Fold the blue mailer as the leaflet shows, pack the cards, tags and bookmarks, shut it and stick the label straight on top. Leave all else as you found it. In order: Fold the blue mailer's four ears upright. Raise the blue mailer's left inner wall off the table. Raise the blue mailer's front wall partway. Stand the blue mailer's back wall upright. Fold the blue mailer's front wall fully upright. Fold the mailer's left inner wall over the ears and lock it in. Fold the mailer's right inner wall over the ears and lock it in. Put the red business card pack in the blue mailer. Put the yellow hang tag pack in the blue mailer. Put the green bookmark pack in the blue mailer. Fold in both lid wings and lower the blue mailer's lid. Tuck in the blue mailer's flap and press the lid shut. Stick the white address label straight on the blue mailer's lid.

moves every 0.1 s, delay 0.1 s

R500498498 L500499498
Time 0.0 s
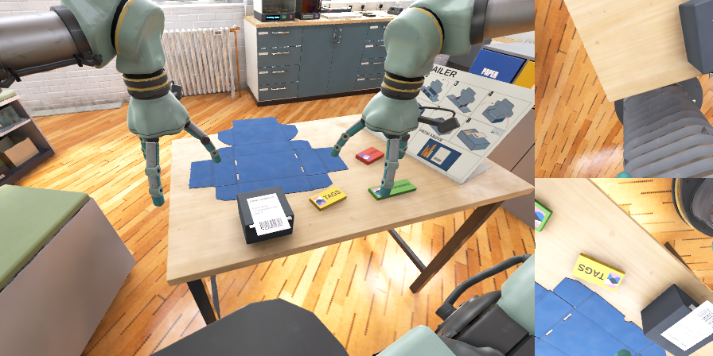C541 R556577350500600500411500454142t500418647i571541647m429541647e603498301 L456573341500600500589500545142t500582647i571459647m429459647e415519284 E473541

Rt500498499i502501499m498501499
Rt500490495i509505495m491505495
R499499499t500481488i517510489m483510489
Rt500476483i521512484m479512484
Rt500481485i517510486m483510486
Rt500491491
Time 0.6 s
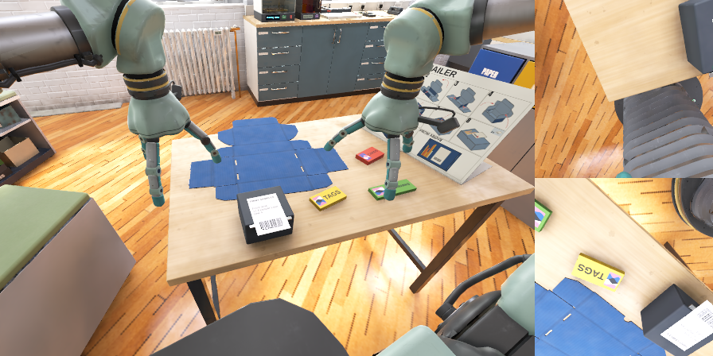C541 R556577350500600499411500454142t500396632i589551635m411551635e603498301 L456573341500600500589500545142t500582647i571459647m429459647e415519284 E473541

Rt500498497
hold
R500498498t500501500i499500500m501500500 Lt500499500i499501500m501500500
R500497498t500509508i491495506m509495506 L499497499t500491500i492505500m508505500
R500495498t500512510i489493508m511493508 L499495499t500488500i490506500m510506500
Rt500512509i489493508m511493508 Lt500489500i490505500m510506500
R500496499t500513509i490494508m510494508 Lt500492500i491505500m509505500
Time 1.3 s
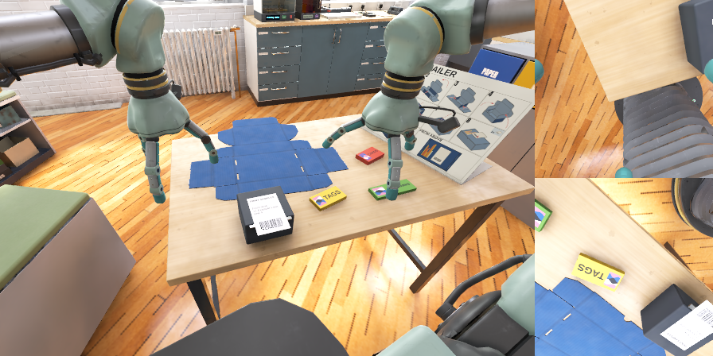C541 R556577350500600499411500454142t500398634i588551634m412551634e603498301 L456573341500600500589500545131t500574647i564463647m436463647e415519284 E473541

Rt500511507i489494508m511494508 L500498498t500494500i490505500m510506500
Rt500509506i490494507m510494507 Lt500495500i490506500m510505500
Rt500508505i490494506m510494506 Lt500495500i491506500m509505500
Rt500507504i491495504m509495504 Lt500493500i490506500m510506500
Rt500507502i492496502m508496502 Lt500492500i490506500m510506500
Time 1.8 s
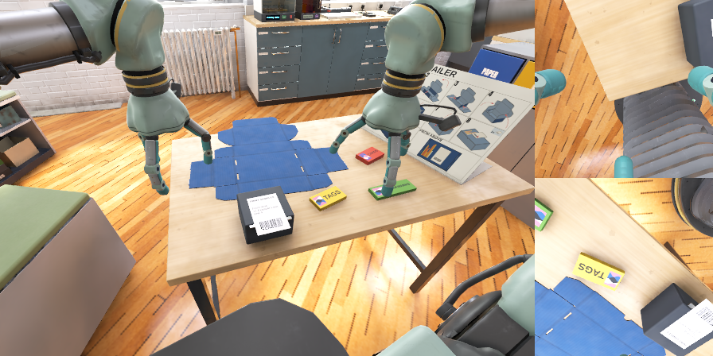C541 R556576350500600499411500454142t500415645i573542645m427542645e603498301 L456572341500600500589500545102t500563647i549472647m451471647e415518284 E473541

Rt500507501i488494501m512494501 Lt500492500i490506500m510506500
R499497497t500507500i490494500m510494500 L499498497t500492500i490506500m510506500
Rt500507500i491494500m509494500 Lt500492500i489506500m510506500
R499497497t500509499i491495499m509495499 L499497497t500492500i489506500m511506500
Rt500509500i491495500m509495500 Lt500489500i489506500m511506500
